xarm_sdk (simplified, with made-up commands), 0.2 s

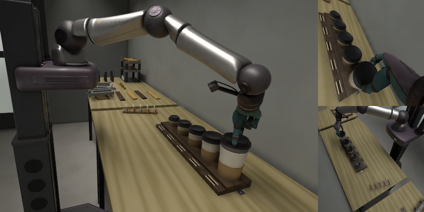R 555 -421 176, 0 0 -100, 78 63 0, 77, tips 15 0 124, 24 93 126, 6 93 125, -10 42 57, -22 41 52. Base. Camera 68 -852 448, 39 87 -30, 92 -39 7
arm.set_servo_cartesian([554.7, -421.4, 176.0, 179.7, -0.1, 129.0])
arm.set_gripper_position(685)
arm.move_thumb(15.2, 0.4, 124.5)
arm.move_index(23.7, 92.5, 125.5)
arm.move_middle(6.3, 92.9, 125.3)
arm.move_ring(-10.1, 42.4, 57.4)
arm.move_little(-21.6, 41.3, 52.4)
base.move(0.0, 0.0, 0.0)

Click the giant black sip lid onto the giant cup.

arm.set_servo_cartesian([553.2, -423.6, 167.9, 179.8, 0.0, 129.0])
arm.set_gripper_position(545)
arm.move_thumb(15.3, 12.5, 124.6)
arm.move_index(23.4, 87.1, 125.7)
arm.move_middle(6.3, 88.4, 124.8)
arm.move_ring(-10.7, 42.4, 57.6)
arm.move_little(-21.1, 41.3, 51.9)
base.move(-0.1, -0.1, 0.0)
